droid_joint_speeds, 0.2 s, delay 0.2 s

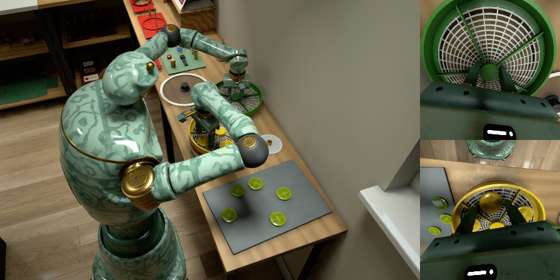R joints 116 12 -92 117 136 -101 117, 347 9 140, 0 1 -100, -31 95 1, 63. L joints 111 40 -113 81 -105 89 -101, 580 273 41, 0 -1 -100, -93 38 0, 40. Torso joints 266. Base. Camera 77 -827 1107, 22 63 -75, 94 -33 0

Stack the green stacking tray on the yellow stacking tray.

[-0.02, 0.74, 0.00, 0.51, 0.05, -0.10, -0.18, 0.43, 0.41, -0.03, 0.06, 0.20, 0.06, 0.42, 0.24, 0.76, 0.010, 0.000, 0.000, 0.00]
